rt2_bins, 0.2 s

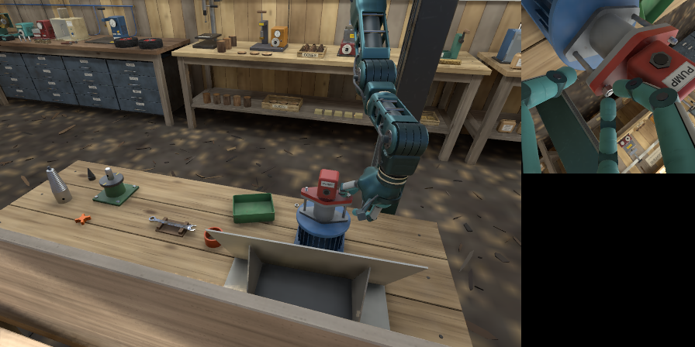R 18 428 210, 48 -51 -72, 50 -52 70, 33, tips 0 -46 152, 13 7 153, -12 7 152. Base. Camera 50 1076 692, 27 -78 -56, -95 -32 -1

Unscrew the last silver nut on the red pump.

0 128 127 125 127 127 154 197 128 128 128 128 128 128 128 128 128 128 128 128
